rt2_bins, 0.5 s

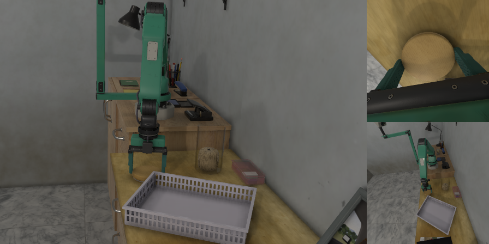R 428 -97 767, 0 0 -100, 22 98 0, 97. Camera 1659 -310 1314, -93 25 -28, 24 97 6

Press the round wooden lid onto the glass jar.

0 127 137 181 128 128 132 70
